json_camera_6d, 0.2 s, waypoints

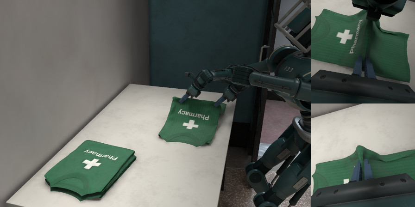R 150 -18 1844, -62 62 48, 27 -40 88, 8. L 341 4 1794, -61 62 49, 29 -40 87, 9. Base. Camera 1658, -1 -91 -41
{"right": {"position": [0.150, -0.018, 1.844], "rotation": [-0.737, -0.672, -0.075, 0.274, -0.398, 0.875], "gripper": 0.008}, "left": {"position": [0.341, 0.004, 1.794], "rotation": [-0.738, -0.672, -0.065, 0.289, -0.401, 0.869], "gripper": 0.009}, "base": [0.000, 0.000, 0.000]}

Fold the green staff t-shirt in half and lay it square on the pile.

{"right": {"position": [0.150, -0.035, 1.837], "rotation": [-0.737, -0.672, -0.075, 0.275, -0.399, 0.875], "gripper": 0.005}, "left": {"position": [0.341, -0.013, 1.787], "rotation": [-0.738, -0.672, -0.065, 0.288, -0.401, 0.870], "gripper": 0.008}, "base": [0.000, 0.000, 0.000]}
